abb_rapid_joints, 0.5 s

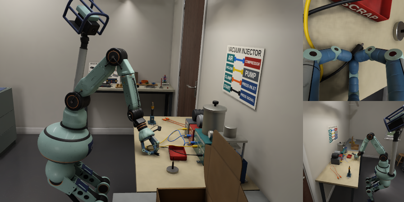R joints 20 26 128 35 -27 52, 430 -256 809, 45 -49 -75, -39 -86 33, 7, tips 0 -12 132, 10 5 131, -9 6 133. Torso joints 196. Base. Camera 280 -1503 1439, 9 96 -25, 100 -8 4
MoveAbsJ [20.3,26.4,128.5,35.4,-26.7,51.5], vmax, fine, tool0;
g_MoveTo 6.8;
Set_thumb [0.0,-12.2,131.6];
Set_index [9.6,5.2,130.8];
Set_middle [-9.3,6.0,132.5];
Set_torso [196.2];
Set_base [0.0,0.0,0.0];

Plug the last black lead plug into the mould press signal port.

MoveAbsJ [22.1,21.1,127.1,41.8,-19.7,39.8], vmax, fine, tool0;
g_MoveTo 0.0;
Set_thumb [0.0,-8.3,129.9];
Set_index [4.3,2.4,128.5];
Set_middle [-3.3,1.6,127.9];
